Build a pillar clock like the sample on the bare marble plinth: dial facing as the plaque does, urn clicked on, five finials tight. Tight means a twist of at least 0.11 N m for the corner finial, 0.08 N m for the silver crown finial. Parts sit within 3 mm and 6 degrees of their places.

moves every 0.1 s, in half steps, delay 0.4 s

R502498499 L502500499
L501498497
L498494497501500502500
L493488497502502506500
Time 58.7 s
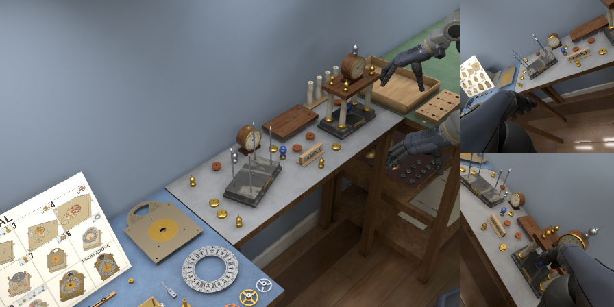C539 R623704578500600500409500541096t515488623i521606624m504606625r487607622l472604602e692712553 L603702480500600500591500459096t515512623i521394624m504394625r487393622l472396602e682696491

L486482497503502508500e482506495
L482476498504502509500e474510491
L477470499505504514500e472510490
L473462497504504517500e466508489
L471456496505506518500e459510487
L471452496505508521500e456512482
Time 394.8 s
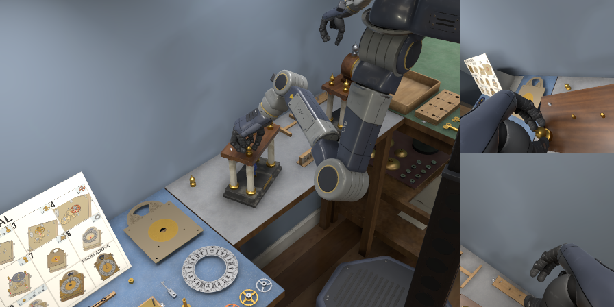C539 R575686629500600501432500574027t515525625i524568625m506568625r490540566l479539559e669621628 L498710519500600500600500501016t516468624i523438625m506437625r490457556l478459550e548679445

L501500499500546500500t500498499i500503499m500501499
L503500497500572500500t501488497i499504498m500504498r500500499l500500499
L504500496501582499500t502479493i498507496m499507495r500500497l500500497
L504498496503582500500t502474491i498511495m499511495
L503498497503584500500t501477491i498513495r500500497l501500497
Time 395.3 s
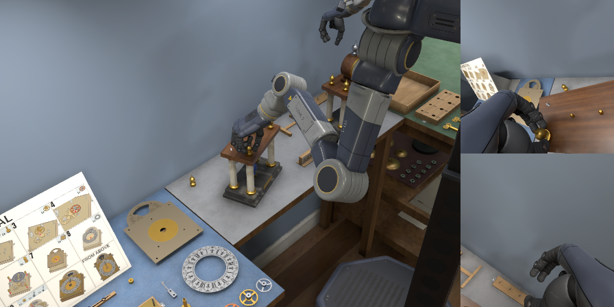C539 R574686630500600501432500574027t515525625i524568625m506568625r490540566l479539559e669621628 L498710519500600500600500492014t515471625i524442626m506441626r490460565l479461559e547677442

L501498499500582500500t501478492r500500497e425372461
L501498499500574500500t500479492m499512494l501499498
L500496497503564500500r500500497l500500498
L499496499503540500500
L499496499501514501500i496512495r500499497l500500498
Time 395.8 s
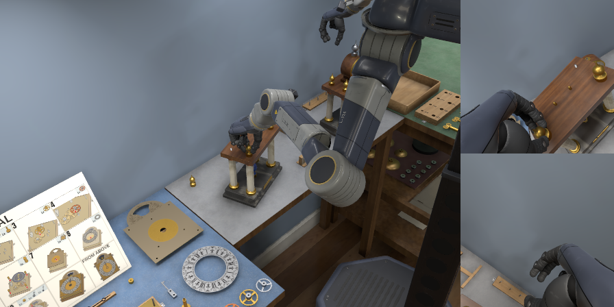C539 R575686629500600501432499574027t515525625i524568625m506568625r490540566l479539559e669621628 L498711518500600500568500427009t517466624i525442625m506442625r490460562l479461556e538654423

hold
hold
L497496497500518500500i497513495m501511495r499499499l500499499
L497496497500538500500
L497498497499546501500
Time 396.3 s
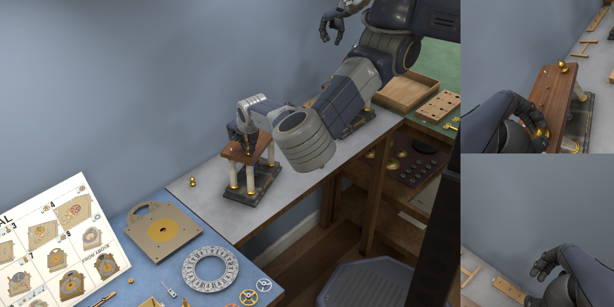C539 R575686629500600501432500574027t515525625i524568625m506568625r490540566l479539559e669621628 L499711518500600500528500404009t517466624i525443625m505442625r490460559l479460553e524631423

L500496497501546501500t498479492r500499499l500499499
L500496497501546501500
L500496497500546500500
L499496499500544500500
L499496499501536499500
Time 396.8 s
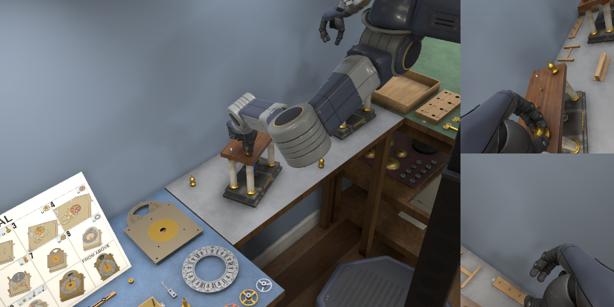C539 R575686630500600501432500574027t515525625i524568625m506568625r490540566l479539559e669621628 L498711518500600500506500400009t517466624i524442626m506442625r490459557l478459552e522630425

L499496499500522500500
hold
L500496497501502501500
Lt497480492r500499500
hold
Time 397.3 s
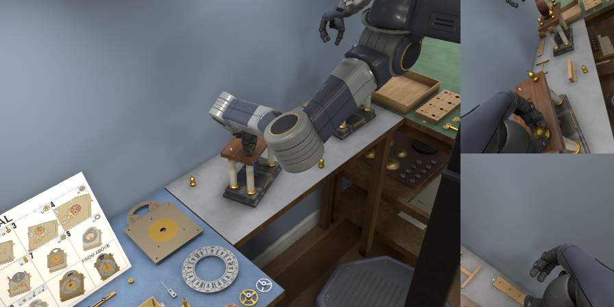C539 R575686629500600501432500574027t515525625i524568625m506568625r490540566l479539559e669621628 L498710518501600500467501406009t517466624i524442626m506442625r490458556l478458551e520637429

L499496499500504500500
L499496499500524500500e481496521
L500494497499546501500
L499494499499558501500
L499496499500560500500
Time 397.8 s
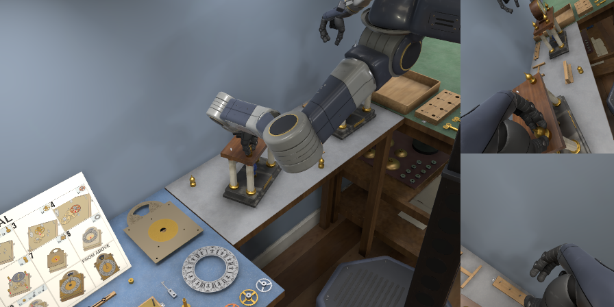C539 R575686629500600501432500574027t515525625i524568625m506568625r490540566l479539559e669621628 L498710518500600501463501407009t517466624i524442626m506442625r490458556l478458551e520637429

L499494499500554500500e468494550
L500494497500546500500
L500496497500528500500
hold
L500494497
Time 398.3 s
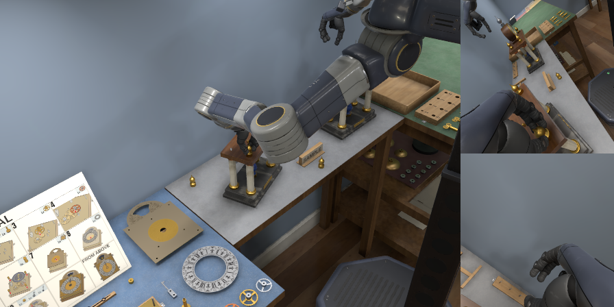C539 R574686630500600501432500574027t515525625i524568625m506568625r490540566l479539559e669621628 L498711518500600501429500429009t516466624i524442626m506441625r490457556l478458551e513637438

hold
L500494497500504500500
L500494497500520500500t497481492i497514494
L500494497499534501500e479488535
L499494499499542501500
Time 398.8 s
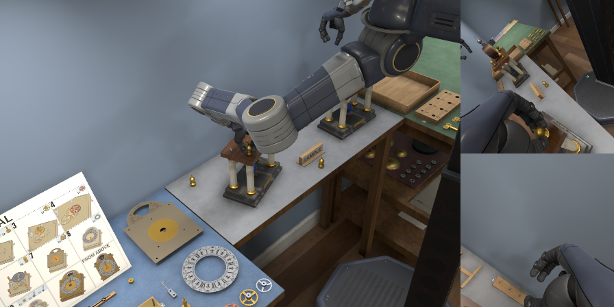C539 R575686629500600501432500574027t515525625i524568625m506568625r490540566l479539559e669621628 L498710518500600501416501446009t516466624i524442626m506441626r490457556l478458551e510637444

L499492499500542500500
L499492499500540500500
L500494497499534501500
L500492497499520501500e490488523
hold
